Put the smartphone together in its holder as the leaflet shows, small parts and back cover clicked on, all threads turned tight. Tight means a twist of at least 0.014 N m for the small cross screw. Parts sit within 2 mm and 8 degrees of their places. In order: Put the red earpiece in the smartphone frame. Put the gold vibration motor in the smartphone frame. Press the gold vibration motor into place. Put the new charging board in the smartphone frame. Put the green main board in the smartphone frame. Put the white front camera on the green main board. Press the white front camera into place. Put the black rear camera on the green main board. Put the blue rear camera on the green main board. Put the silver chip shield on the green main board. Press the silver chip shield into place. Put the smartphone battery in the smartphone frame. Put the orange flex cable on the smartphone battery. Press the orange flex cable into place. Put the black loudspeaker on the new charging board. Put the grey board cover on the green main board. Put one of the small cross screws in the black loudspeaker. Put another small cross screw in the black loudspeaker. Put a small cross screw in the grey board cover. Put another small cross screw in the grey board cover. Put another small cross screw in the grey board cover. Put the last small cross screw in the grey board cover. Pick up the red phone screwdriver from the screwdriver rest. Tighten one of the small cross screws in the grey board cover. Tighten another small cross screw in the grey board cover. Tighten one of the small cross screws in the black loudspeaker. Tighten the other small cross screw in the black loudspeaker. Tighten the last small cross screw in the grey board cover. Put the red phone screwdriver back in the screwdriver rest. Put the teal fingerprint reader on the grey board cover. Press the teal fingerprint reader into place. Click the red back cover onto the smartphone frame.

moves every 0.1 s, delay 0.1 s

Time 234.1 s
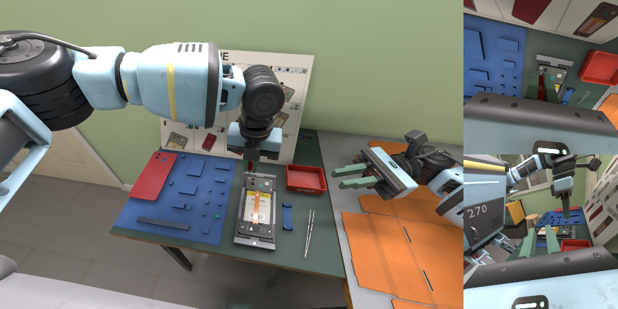C549 R556583303402500482482500598020e628572239 L510597319500600500592500460010e435532306 E509549

L500504499499558500500e499509501
L500504499499557500500e500508501
L500502499499540500500e498502500
L500499499499517500500
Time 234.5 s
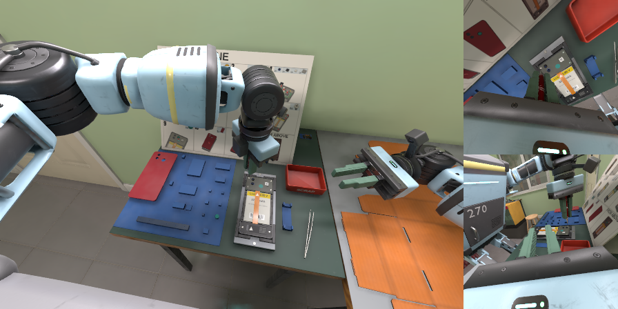C549 R556583303402500482482500598020e628572239 L510597319500600499543499410010e435533306 E509549

L500497499499489500500
L500497500500465500500
L500499500500452500500e499494499
L500499499500448500500
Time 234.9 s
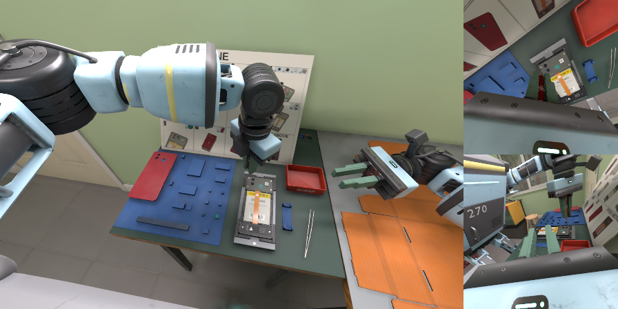C549 R556583303402500482482500598020e628572239 L510596319500600499566499425010e435533306 E509549

L501499500500448500500
Re501501500 L500500500500448501500e502495499
L500500500500447501500
L501499499500448500500e501493500
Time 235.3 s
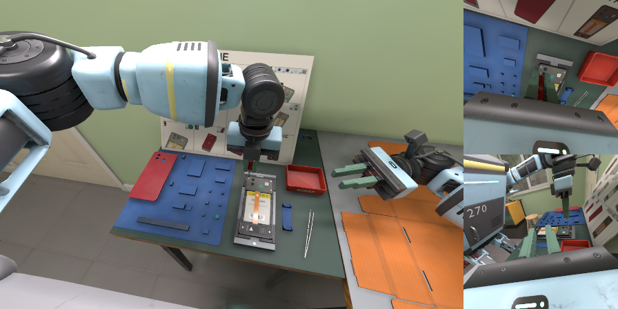C549 R556583303402500482482500598020e628572239 L510596318500600498600500504010e435530306 E509549

L501499500500448500500
L500499500500448500500e502494499
L500500500500463500500
L500500500500484500500
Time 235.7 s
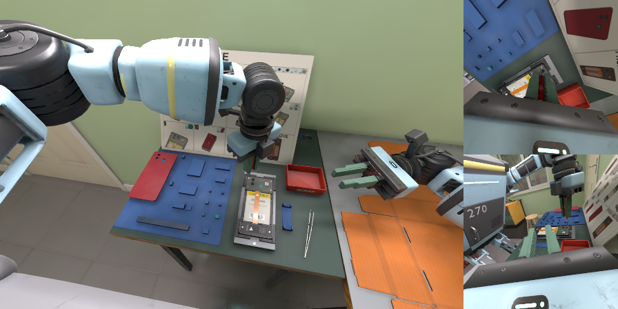C549 R556584303402500482482500598020e628572239 L510596318500600498577501564010e436528305 E509549

L500500500
hold
hold
L500503500
L500507501501501500500
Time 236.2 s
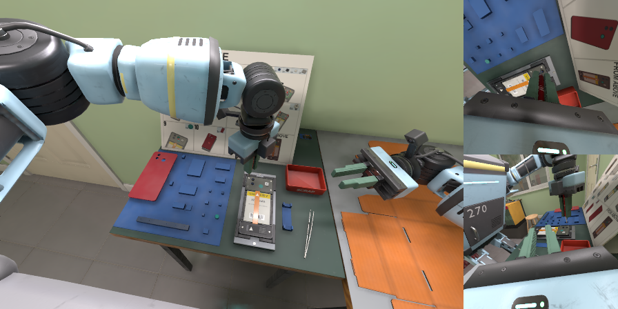C549 R556584303402500482482500598020e628572239 L510596318500600498572501569010e436528305 E509549

L500507501501516500500
L500504500500536500500e501504501
L500504500500548500500e500506501
L500504500500551500500e498507501
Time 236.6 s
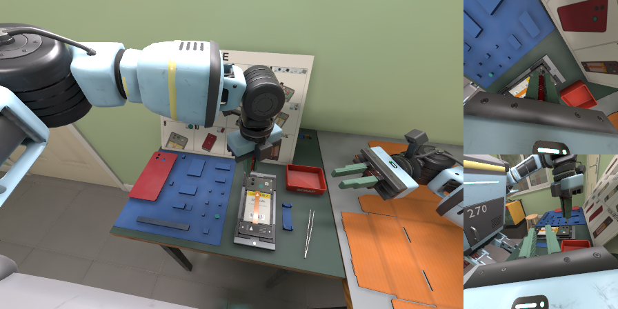C549 R556583303402500482482500598020e628571239 L510597319500600499592501540010e436529305 E509549

L499504500500552500500e497507501
L499504500499552500500e499507501
L499504500499552500500e500506501
L499504500500552500500e500506501
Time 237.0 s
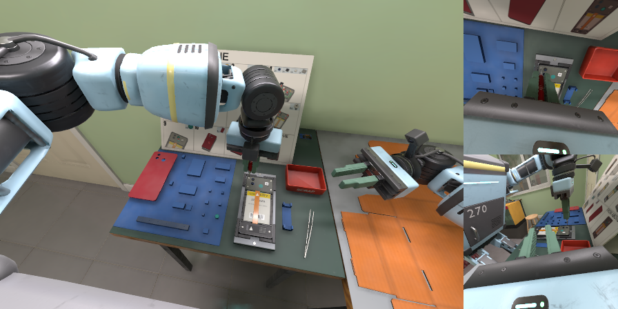C549 R556583303402500482482500598020e628572239 L510597319500600499594500466010e435531306 E509549

L500504500500552500500e500507501
L500504501500551500500e500507501
L500504500500537500500e498504500
Re500500499 L499504500500516500500
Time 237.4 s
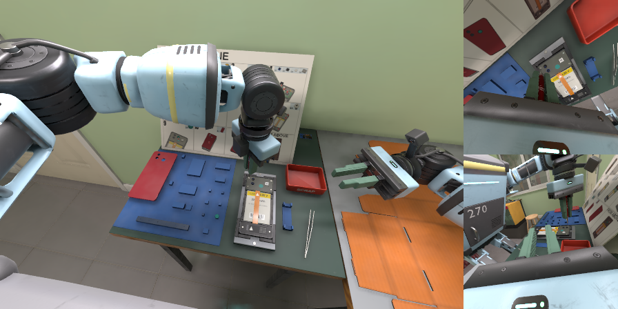C549 R556583303402500482482500598020e628572239 L510597319500600499547499412010e435533306 E509549

hold
hold
L499499500
L499495500499498500500
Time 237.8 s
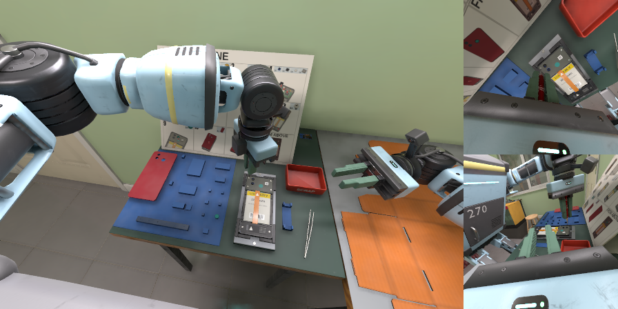C549 R556583303402500482482500598020e628572239 L510597319500600499540499408010e435534306 E509549

L500493499500484500500e500492499
L500494498500467500500e501491499
L500497497500455500500e500492499
L500500498500448500500
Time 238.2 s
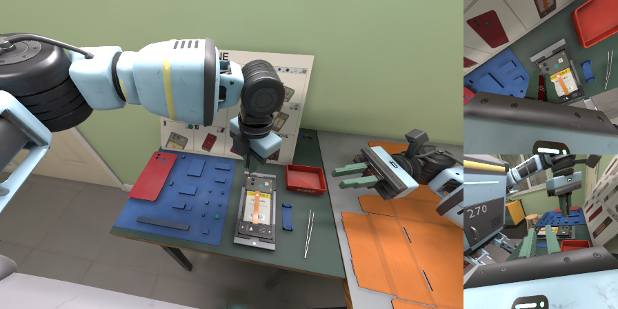C549 R556583303402500482482500598020e628572239 L510595318500600499568499427010e435531306 E509549

L500499498500446500500e501493500
L500499497500445500500
L500500496500445500500
L499501497500445500500e501494499
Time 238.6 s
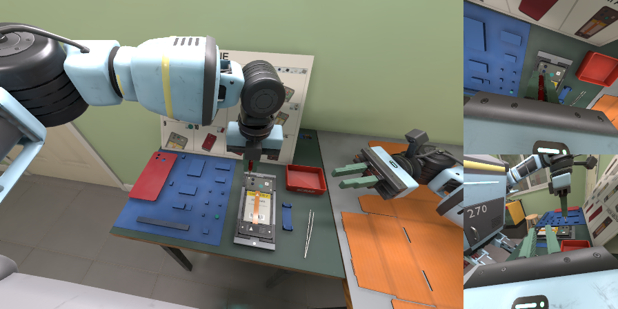C549 R556583303402500482482500598020e628572239 L510595317500600499600500510010e435529305 E509549

L499500498500445500500
L500499497500445500500e500491498
L500500497499445500500
L500499498500445500500e502491498
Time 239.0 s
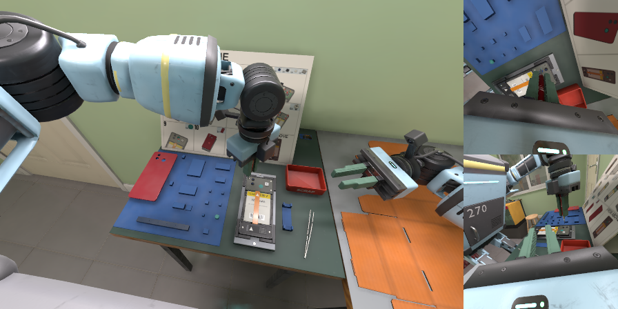C549 R556584303402500482482500598020e628571239 L510595316500600499568501573010e435526305 E509549

L500500498500445500500
L500500497500445500500e501492498
L499500497500445500500e500489497
L499500497500445499500
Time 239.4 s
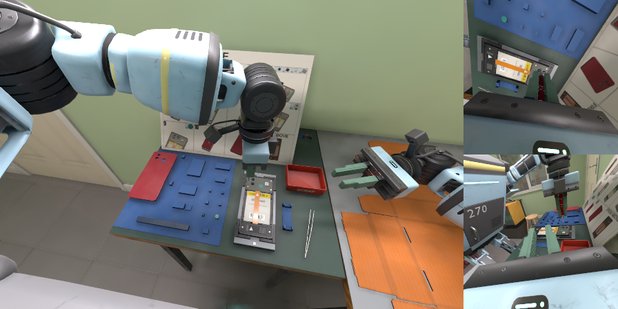C549 R556583303402500482482500598020e628572239 L509594314500600499482501598010e436521304 E509549

L500500498500445499500e503489497
L500499498499445500500
L499499498499445500500
L499500498500445500500e503489496
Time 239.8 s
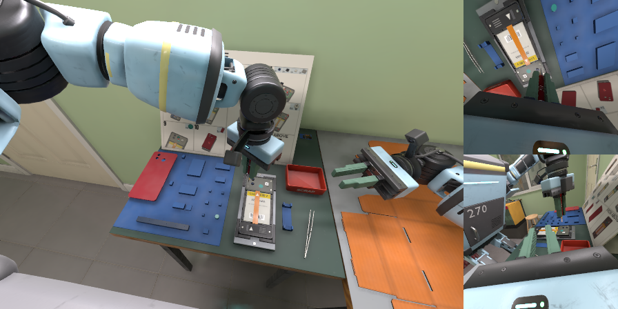C549 R556583303402500482482500598020e628572239 L509595313500600499416501554010e436518303 E509549

L499500498500445500500
L500500497500446500500e505487495
L499501497500448500500
L499502498500453500500e504488495
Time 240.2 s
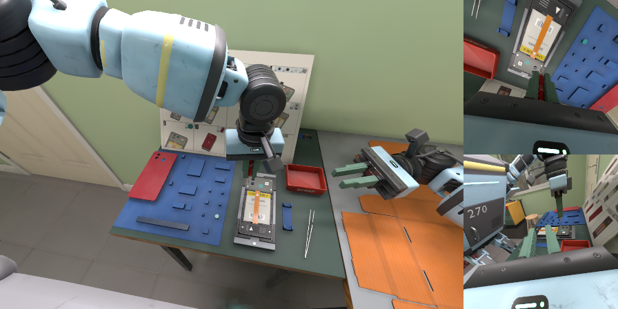C549 R556583303402500482482500598020e628572239 L509595312500600499401500485010e438513301 E509549

L500501499500471499500
L500500500500490500500
hold
L500500500500500500500
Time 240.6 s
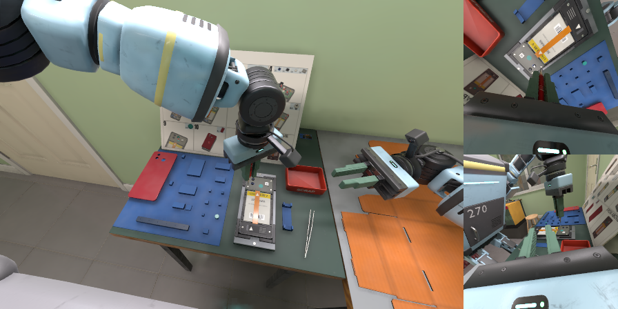C549 R556583303402500482482500598020e628572239 L509595312500600499412499452010e439510300 E509549

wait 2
L500505500
L500509499500504500500
L500507499500525500500
L500504499499547500500e496512505
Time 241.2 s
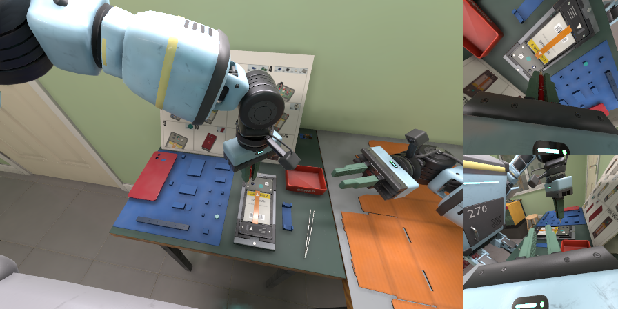C549 R556583303402500482482500598020e628572239 L509597312500600499411500454010e439511300 E509549

L500504499499558500500e496513505
L500504499499560500500e496514505
L500504498500560500500e496514505
L500504498500560500500e496515505
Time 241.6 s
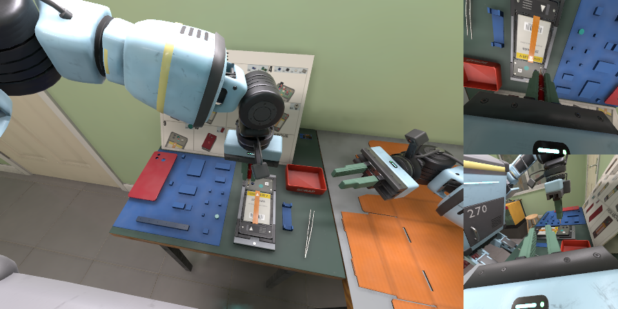C549 R556583303402500482482500598020e628572239 L509596312500600499405501530010e437515302 E509549

L500504498499561501500e497513504
L499504499499561501500e496514504
L499504498499560500500e498514504
L499504499499560500500e497512503
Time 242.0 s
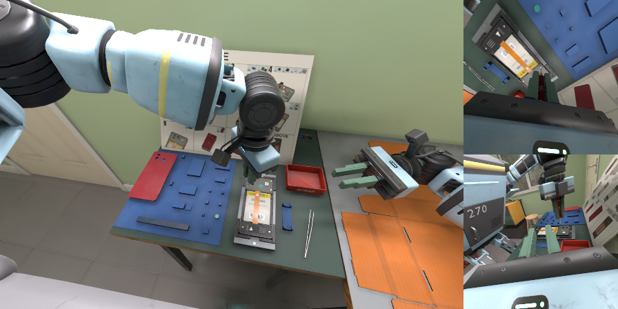C549 R556583303402500482482500598020e628572239 L509597312500600499464501593010e436521304 E509549

L499504499499561501500e499512503
L499504499500561501500e499510502
L499504499500560500500e499509502
L499504499499560500500e498509502
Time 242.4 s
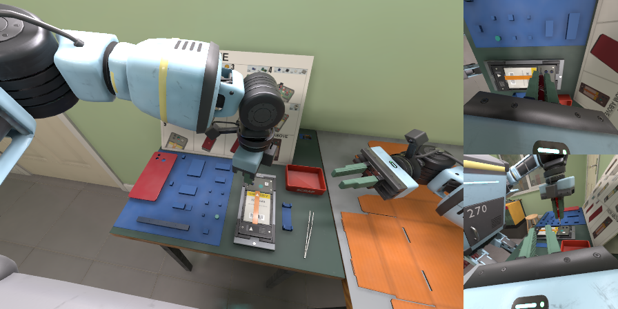C548 R556583303402500482482500598020e628572239 L509596311500600499550501586010e435524304 E509549

L499504499499561500500e498509502
L499504499500561500500e498510502
L499504500500559500500e498509502
L499504500499558500500e498508501
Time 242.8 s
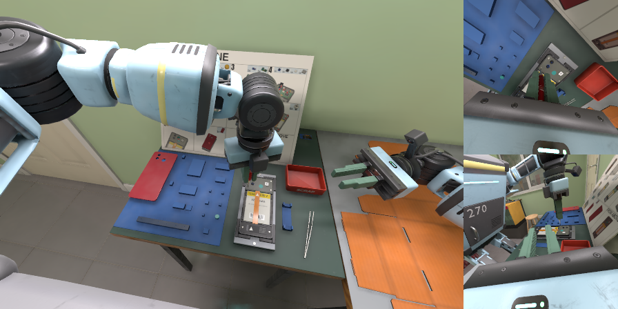C549 R556584303402500482482500598020e628572239 L509597311500600499599500515010e434528305 E509549

L499504500499558500500e497508501
Re500502499 L500504500499558500500e498509501
L500504500499558500500e498508501
L500504499499557500500e497508501
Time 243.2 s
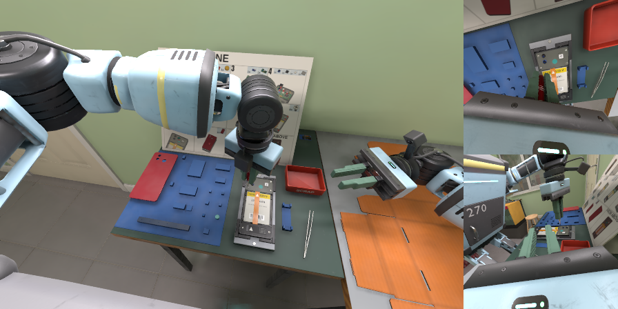C549 R556584303402500482482500598020e628572239 L509597312500600499568499427010e433531306 E509549

L500502499500541499500e499505501
Re501500499 L500499499
L500497499499487500500
L500498500499461500500
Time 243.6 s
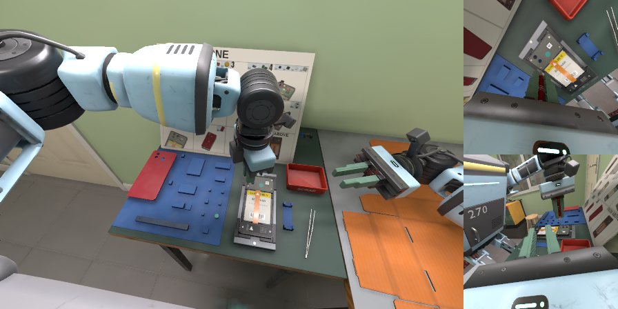C549 R556583303402500482482500598020e628572239 L508595311500600499528499404010e433530306 E509549

L500501499500448500500e502498500
L501499500500444500500
L501498499500443500500e502493499
L500499500500441501500
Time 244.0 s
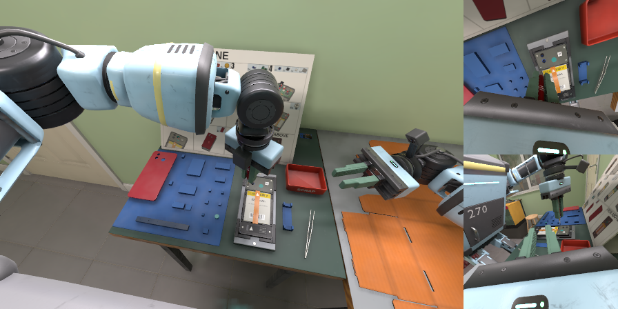C549 R556583303402500482482500598020e628572239 L509595311500600498583499444010e433530305 E509549

L500500500500440501500e502490498
L500501500500440500500
L500499500500440500500e502490498
L500499500500440500500
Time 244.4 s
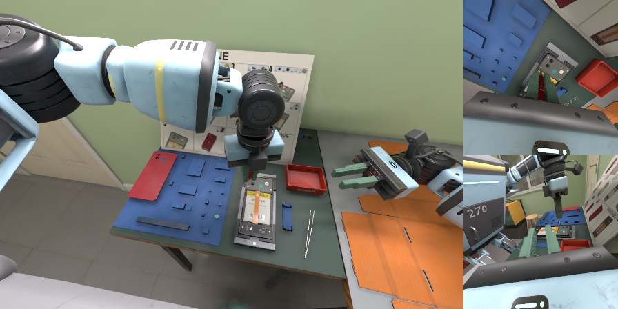C549 R556583303402500482482500598020e628572239 L509596311500600499595500530010e434527305 E509549

L501499501500440500500
L500500500500440500500e503491498
L500500500500440501500
L501499500500441500500e503489497
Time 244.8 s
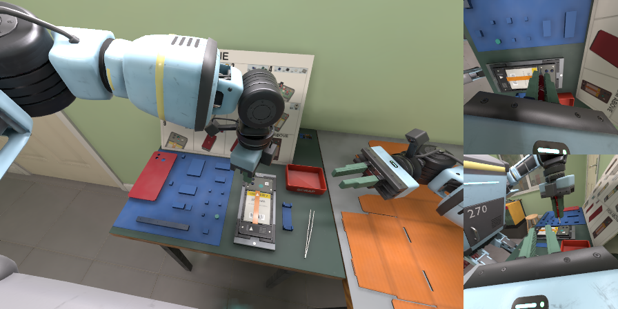C549 R556583303402500482482500598020e628572239 L509596311500600499525501597010e435522304 E509549

L500500500500441500500
L500499501500440500500e503490497
L500499501500440500500e504487496
L500499501500440500500
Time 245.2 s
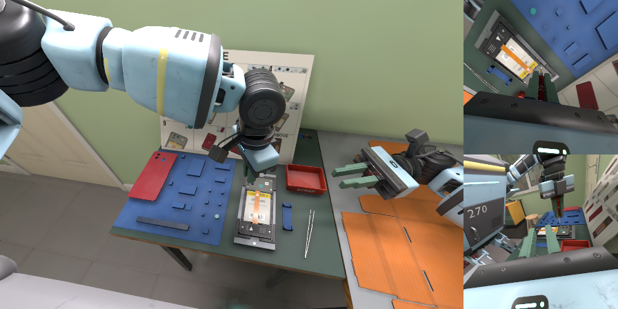C549 R556583303402500482482500598020e628572239 L509595311500600499440501580010e437517302 E509549

L500500500500440500500e504489496
L500500500500441500500e505487495
L499500500500440500500
L499499501500440500500e505486494
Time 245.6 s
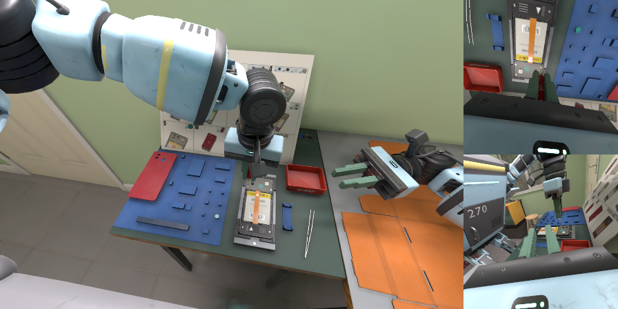C549 R556583303402500482482500598020e628572239 L509595311500600499401500514010e438513301 E509549

L500499501500454500500
L500499500500478500500
hold
hold
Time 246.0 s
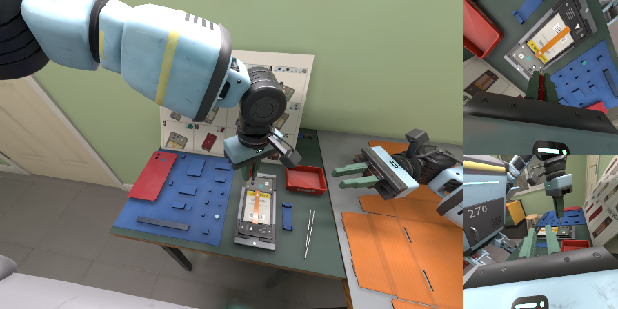C549 R556583303402500482482500598020e628572239 L509595311500600498412499452010e440509299 E509549

L500500500500500500500
hold
hold
L500505500
L500509500500504500500
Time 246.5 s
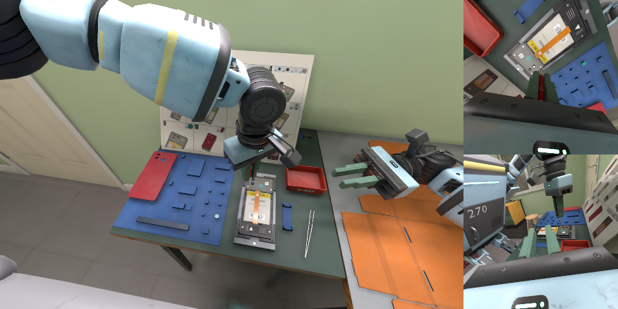C549 R556583303402500482482500598020e628572239 L509595312500600499412499452010e440509299 E509549

L500507500500525500500e499507503
L501504500500547499500e496511505
L501504500500558500500e494514506
L501504499499560500500e494516506
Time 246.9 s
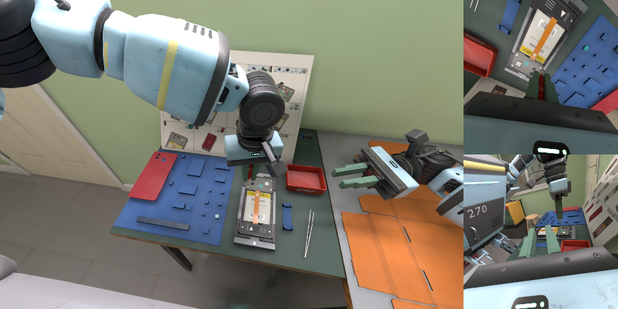C549 R556583303402500482482500598020e628572239 L509597312500600499400500496010e439512301 E509549

L501504499499560500500e494514505
L500504499499561499500e495514505
L500504499499561499500e496515505
L500504498499561500500e497513504
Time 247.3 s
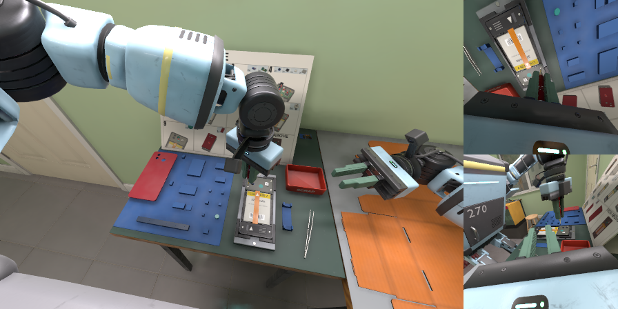C549 R556583303402500482482500598020e628572239 L509597312500600499443501582010e436519303 E509549

L500504498500561500500e497511503
L500504498499560500500e498511503
L500504499499560500500e496512503
L499504499499561500500e498512503
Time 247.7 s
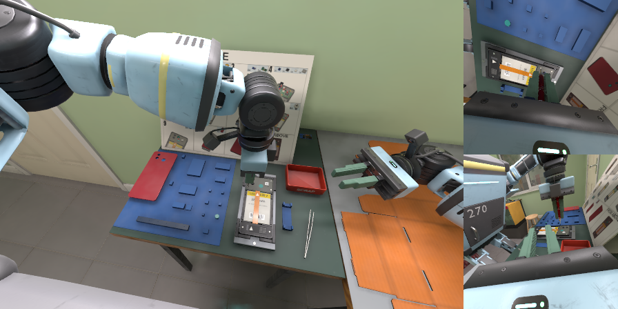C549 R556583303402500482482500598020e628572239 L509597312500600499518501598010e436522304 E509549

L499504499499561500500e498513503
L499504499500561500500e496510502
L499504499500561500500e499509502
L499504499499560500500e497510502
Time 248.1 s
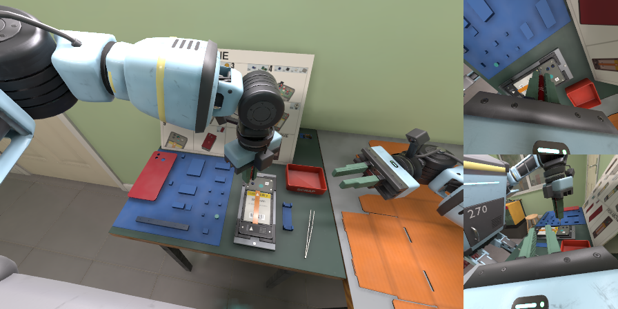C549 R556583303402500482482500598020e628572239 L509596311500600499593500536010e434526305 E509549

L499504499499560500500e498511503
L499504499500560500500e498508502
L500504499500560500500e499507501
L500504499499559500500e498507501
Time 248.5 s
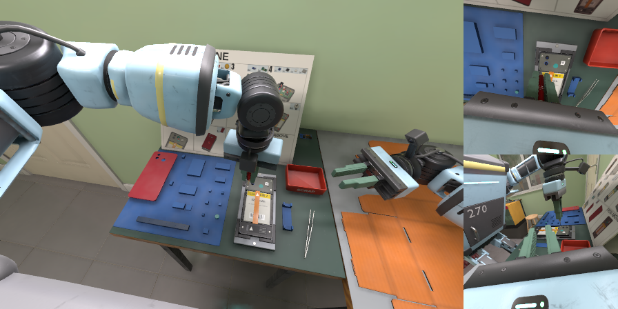C549 R556583303402500482482500598020e628572239 L509597312500600500592500461010e434528305 E509549

L500504499499558500500e498508501
L500504499499556500500e499508501
L500502499499539500500
L500498499499515500500
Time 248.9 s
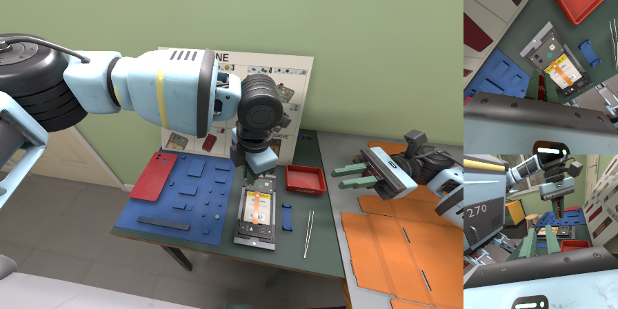C549 R556584303402500482482500598020e628572239 L509597312500600499531499405010e433532306 E509549

L500497499499485500500
Re501500500 L500498500500459500500e500495499
L500499500500446500500
L500499500500443500500e501493499
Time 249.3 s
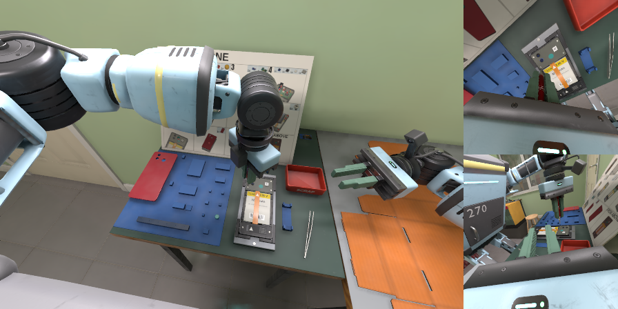C549 R556584303402500482482500598020e628572239 L509596311500600498563499423010e433531306 E509549

L500499500500442500500
L500500500500441501500e502491498
L500501499500441501500
L501499500500441500500e501491498
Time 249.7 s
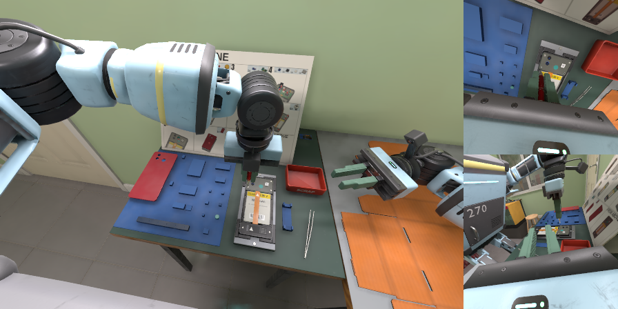C549 R556583303402500482482500598020e628571239 L509596311500600498600500499010e434527305 E509549

L501498500500440500500
L500499500500440501500e502491498
L500500500500440501500
L501500501500440500500e503491498
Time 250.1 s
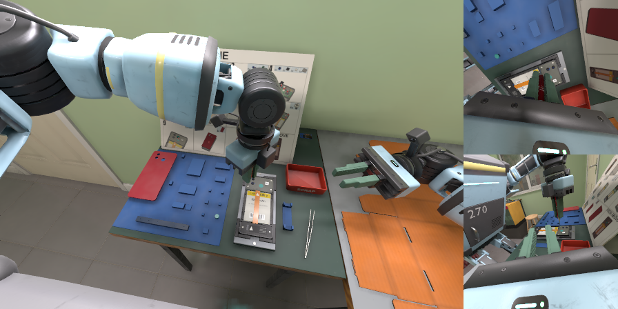C549 R556583303402500482482500598020e628572239 L509595311500600498563501578010e434524304 E509549

L500501501500440500500
L500499501500440500500e503489497
L500500500500441500500
L500499500500441500500e504487496
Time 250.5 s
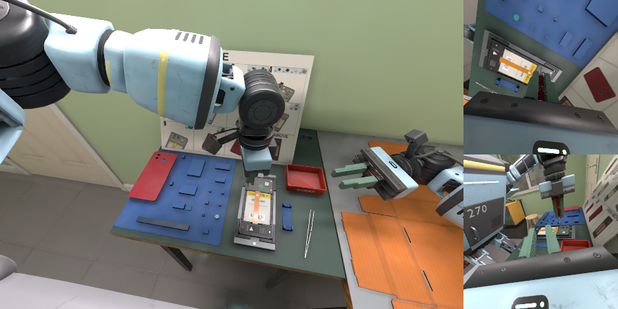C549 R556584303402500482482500598020e628572239 L509596311500600498479502598010e436520303 E509549

L500499500500440500500
L500499501500440500500
L500500501500440500500e505487495
L500500500500440500500
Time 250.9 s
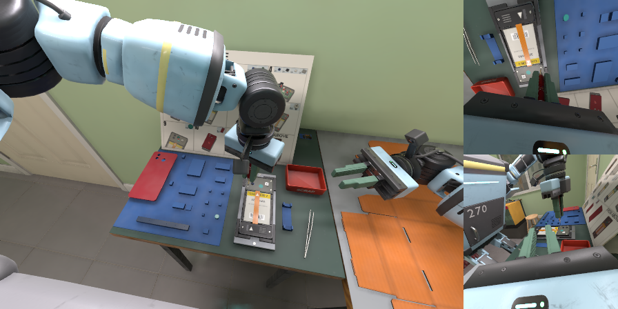C549 R556583303402500482482500598020e628572239 L509596312500600498410501544010e437516302 E509549

L500499500500441500500e506486494
L499499500500441500500
L500499500500456500500
L500500500500480500500e503494497
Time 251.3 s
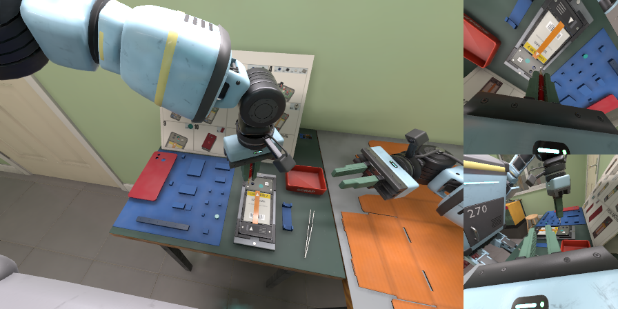C549 R556583303402500482482500598020e628572239 L509595311500600499410499456010e440509299 E509549

L500500501500495500500
hold
L500500500
L500503499
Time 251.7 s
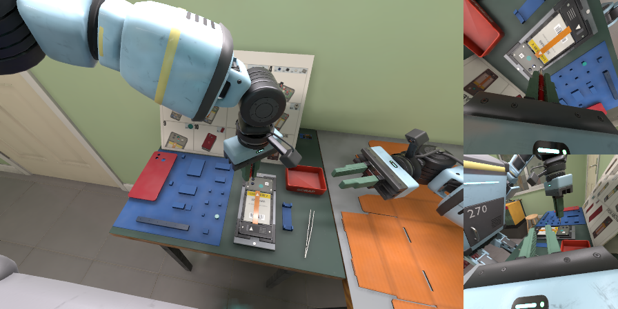C549 R556583303402500482482500598020e628571239 L509595312500600499413499451010e441508299 E509549

L500507499e499508504
L500507500500516500500e494517508
L500504500500539500500e492519508
L500504500499555500500e493518507
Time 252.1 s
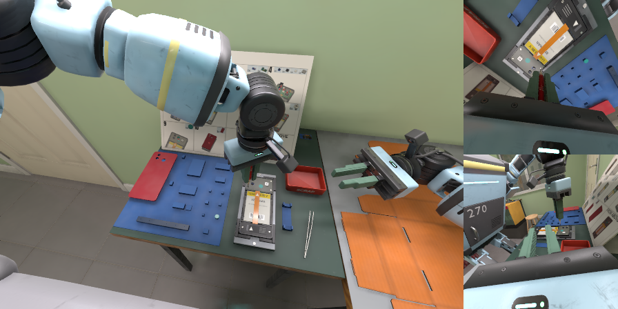C549 R556584303402500482482500598020e628572239 L509597312500600499405499467010e440511300 E509549

L500504500499560500500e494516506
L500504500500560500500e495514505
L500504499500560499500e495512504
L500504499499561500500e495514504
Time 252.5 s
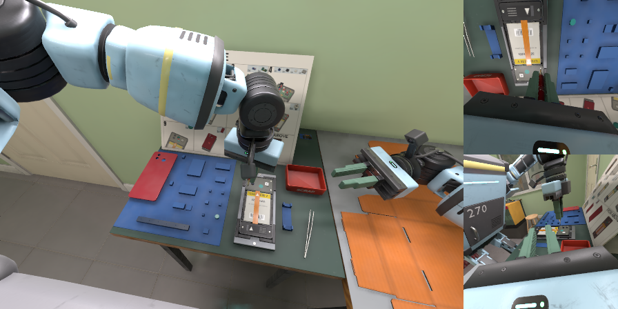C549 R556584303402500482482500598020e628572239 L509597312500600499414500551010e437517303 E509549

L500504499499561500500e498514504
L500504499499560500500e497511503
L500504498499561500500e498511503
L500504498499561500500e498512503
